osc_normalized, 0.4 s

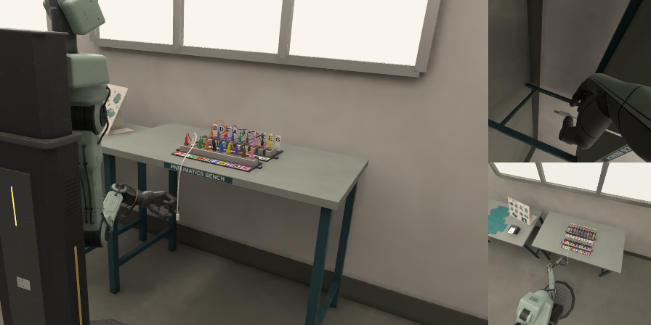R 537 -60 634, -1 -93 -37, 100 -2 2, 14, tips 22 33 128, 23 80 130, 8 53 89, -13 48 79. Base. Camera -843 -838 1400, 90 31 -31, 34 -94 7

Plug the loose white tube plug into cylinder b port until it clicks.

[-0.001, -0.139, -0.021, 0.001, 0.006, -0.024, 0.77, 0.006, 0.008, 0.000, 0.000, -0.007, 0.000, 0.000, 0.000, 0.000, 0.000, 0.000, 0.000, 0.000, 0.000, 0.000]
